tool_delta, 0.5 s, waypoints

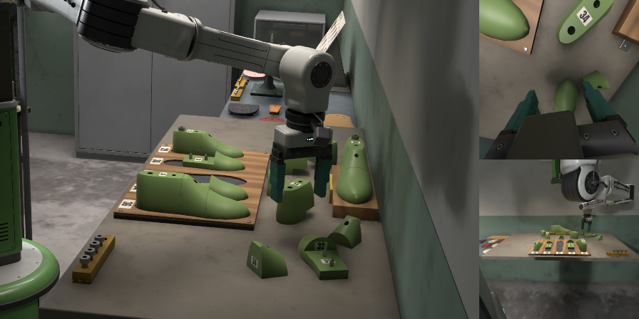R 131 470 1287, 0 100 1, 91 0 43, 80. Base. Camera 566, 2 31 95, 100 -5 0

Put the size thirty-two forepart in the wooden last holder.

R404498524500499527500 B500500500
